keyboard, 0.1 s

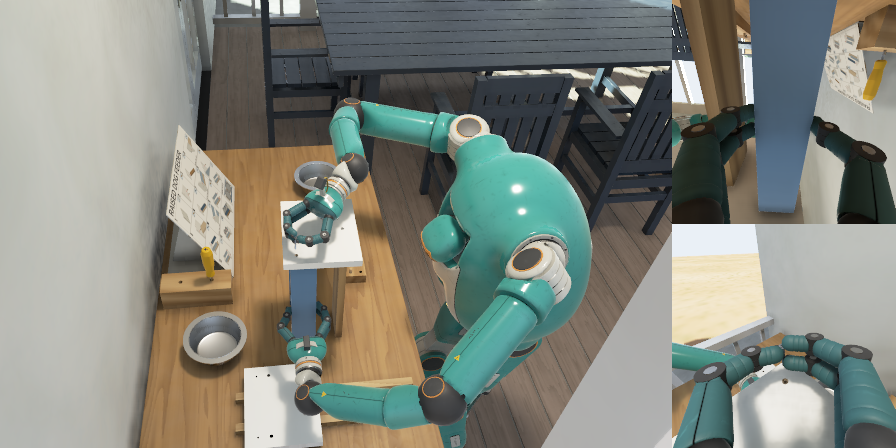R -58 871 873, -55 23 -80, -83 -3 56, 0, tips 0 -9 129, 12 6 130, -12 6 130. L -40 1112 873, -11 -1 99, -99 2 -11, 53, tips 0 34 145, 12 -35 146, -12 -36 146. Base. Camera 1283, 2 68 73, 100 -4 0

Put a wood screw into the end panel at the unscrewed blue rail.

R> f1 L> x15
